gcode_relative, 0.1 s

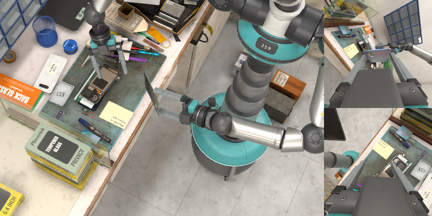R 280 -441 150, 28 40 -87, 55 -81 -20, 80. L 339 -233 238, 0 -96 -27, -31 -26 91, 72. Camera 994 47 1728, -39 -16 -91, -46 89 4

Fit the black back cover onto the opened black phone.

T1 G91 G1 X-3.6 Y-4.7 Z-4.6 A-1.2 B1.6 C-3.3 S80.0
T2 G91 G1 X0.5 Y0.0 Z0.0 A0.3 B10.0 C2.7 S69.4
